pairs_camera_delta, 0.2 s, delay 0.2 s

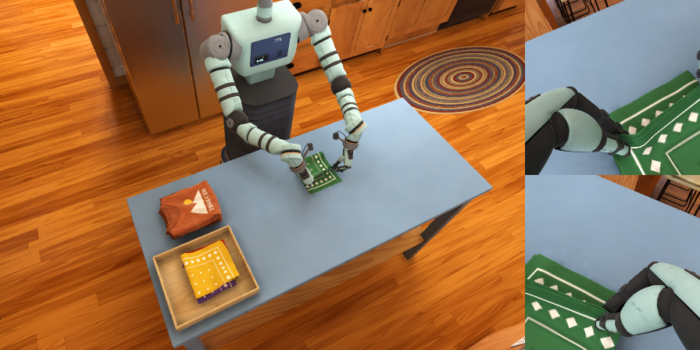R 200 18 1466, 24 11 96, 41 89 -20, 0, tips 12 32 105, 15 44 106, 2 43 107. L 311 -30 1506, -54 42 73, -41 -89 21, 0, tips 11 -32 106, 19 -42 105, 3 -42 107. Base. Camera 2098, 3 -57 -82

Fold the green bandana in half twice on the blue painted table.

R: position x=+5 y=+14 z=+0 rotation rx=+1.1 ry=-0.4 rz=+0.3 thumb thumb_x=+3 thumb_y=+19 thumb_z=-7 index index_x=+1 index_y=-12 index_z=-5 middle middle_x=+1 middle_y=-8 middle_z=-5 | L: position x=+6 y=+15 z=+0 rotation rx=+1.2 ry=-0.7 rz=+0.6 thumb thumb_x=+2 thumb_y=-17 thumb_z=-4 index index_x=-2 index_y=+9 index_z=-3 middle middle_x=+1 middle_y=+7 middle_z=-3 | base forward=+0 left=+0 turn_left=+0.0
